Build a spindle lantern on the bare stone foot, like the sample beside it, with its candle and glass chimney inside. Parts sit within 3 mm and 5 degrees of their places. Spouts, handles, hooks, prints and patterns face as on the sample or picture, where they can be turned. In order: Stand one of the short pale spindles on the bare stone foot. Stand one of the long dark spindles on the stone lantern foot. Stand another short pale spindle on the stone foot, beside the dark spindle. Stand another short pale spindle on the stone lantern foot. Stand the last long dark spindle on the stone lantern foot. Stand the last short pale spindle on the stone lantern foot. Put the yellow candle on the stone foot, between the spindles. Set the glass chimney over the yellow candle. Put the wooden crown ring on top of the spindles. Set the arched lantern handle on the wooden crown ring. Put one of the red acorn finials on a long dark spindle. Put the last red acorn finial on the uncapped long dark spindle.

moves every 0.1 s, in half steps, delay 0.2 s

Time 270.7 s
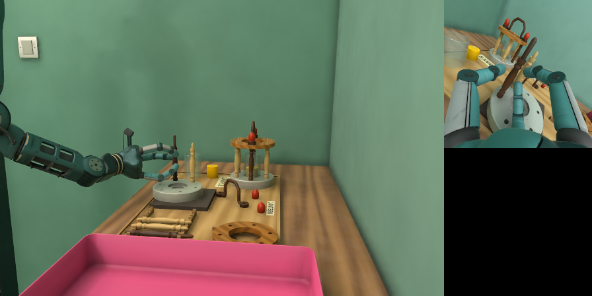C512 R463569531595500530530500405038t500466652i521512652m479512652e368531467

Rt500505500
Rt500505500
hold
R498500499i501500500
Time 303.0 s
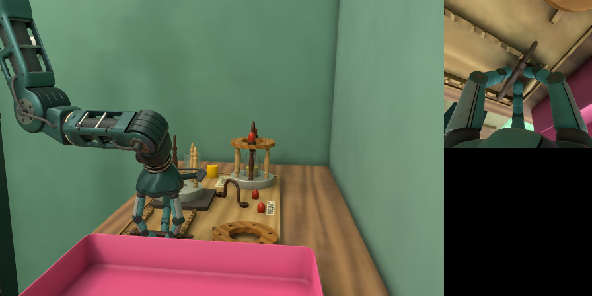C512 R466590448501600500486500401022t500478653i516509652m485509653e404526459

Ri496498500m505497500
Ri496498500m505497500
Ri496498500m506497499
Ri496498500m506496499
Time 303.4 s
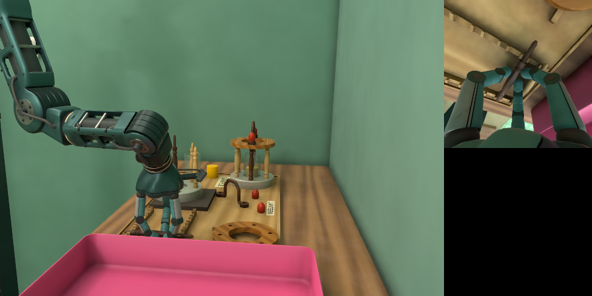C512 R466590448501600500486500401016t500477652i512507652m490506653e404526459

Ri496497500
Ri495497500
Rt500501500i495497500
R500500500t500511496i488493492m515491490
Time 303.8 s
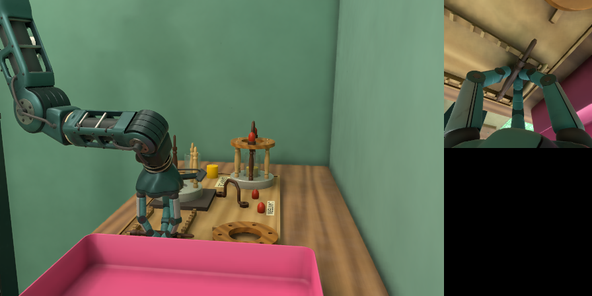C512 R466590448501600500486500401011t500476653i508505653m492504654e404526459

Rt500521490i477487481m527485479
Rt500529484i469482470m534480468
Rt500527485
hold
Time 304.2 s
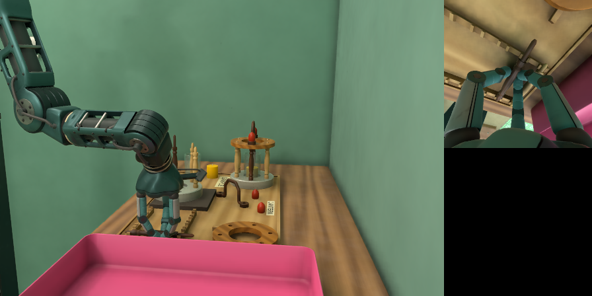C512 R466590448501600500486500401007t500478652i506503652m494503653e404526459

Ri470483473m533481470
hold
R500498500
R500490500501498498500
R499480502502498494500
R501478504502498486500
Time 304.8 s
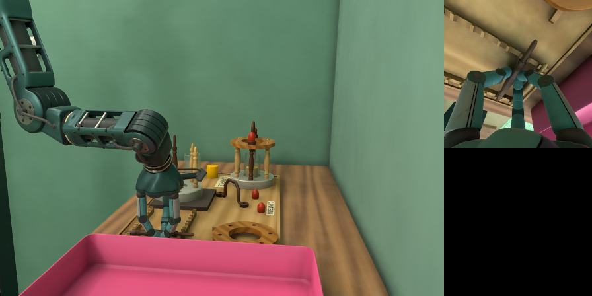C512 R466589448501600500487500401006t500478652i505503651m495503652e403526459

R499480510500496475500
R500480516500494469500
R502478523503494466500
R503476528503494464500
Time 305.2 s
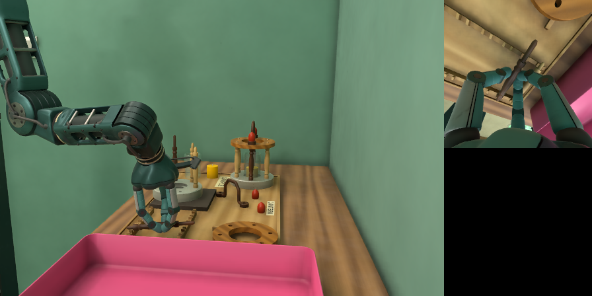C512 R466584450518598500490502401006t500478652i505503651m495503652e395528462

R504476532501494463500
R504478538501494463500
R503476542502494461500
R503476544502492461500
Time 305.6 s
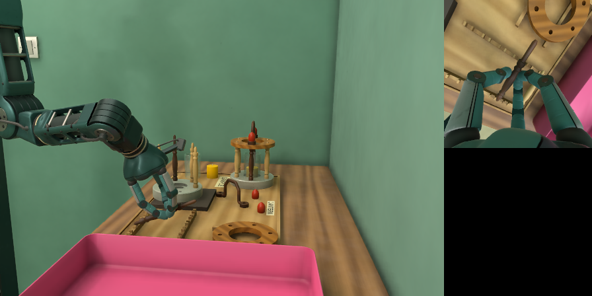C512 R468579458544590503496505400006t500478652i505503651m495503652e383531468

R504476547503492464500
R506476549503494464500
R505476551501494463500
R505478553501492463500
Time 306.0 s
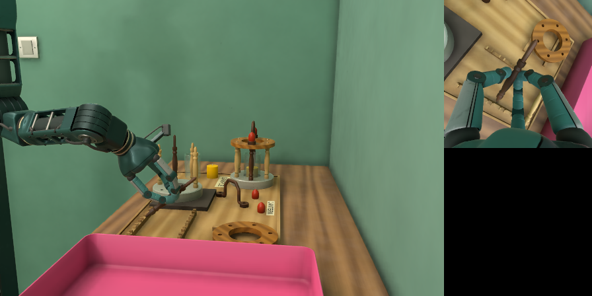C512 R470573468567574507503507400006t500478652i505503651m495503652e372531474

R504478555504492462500
R502478556504494462500
R502480556501494463500
R501482558501492463500
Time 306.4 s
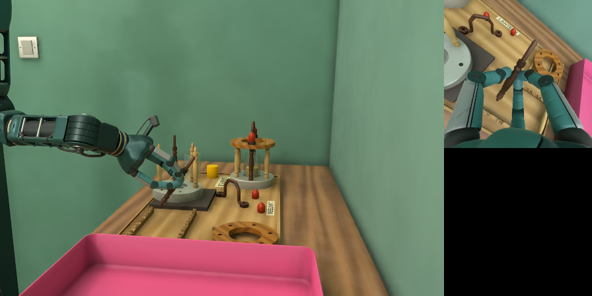C512 R472567480585552511510506401006t500478652i505503651m495503652e362530477

R501482558503492464500
R501484558503492464500
R497488559502492461500
R492496556501494463500
